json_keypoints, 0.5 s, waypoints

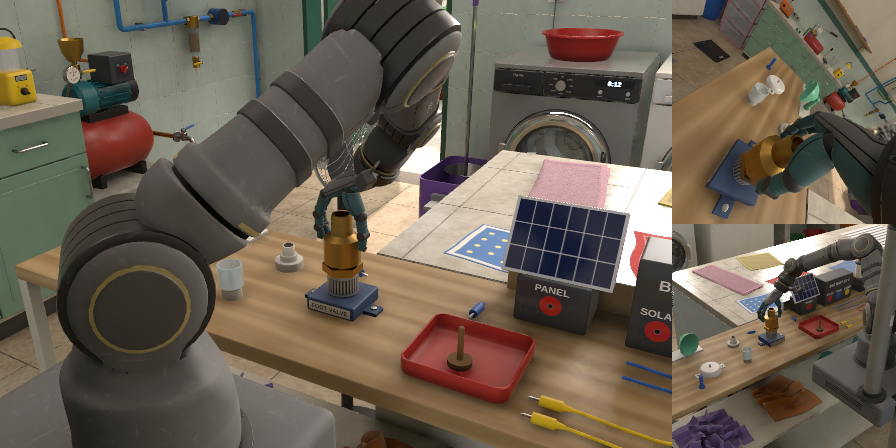R 514 95 111, 0 0 -100, 19 98 0, 62, tips 13 2 104, 18 76 106, 3 77 106. Base. Camera -226 -348 494, 79 48 -39, 51 -86 -2
{"arm": {"points": [514.5, 95.3, 230.6, 506.1, 55.1, 110.5, 521.9, 135.7, 110.6], "thumb": [12.7, 1.9, 104.5], "index": [17.5, 76.4, 105.6], "middle": [3.4, 76.8, 105.6]}, "base": [0.0, 0.0, 0.000]}

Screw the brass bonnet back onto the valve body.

{"arm": {"points": [514.2, 95.2, 229.2, 548.7, 73.3, 109.2, 479.0, 116.6, 109.3], "thumb": [12.7, 2.0, 104.5], "index": [17.5, 76.2, 105.6], "middle": [3.5, 77.4, 105.6]}, "base": [0.1, 0.1, 0.000]}
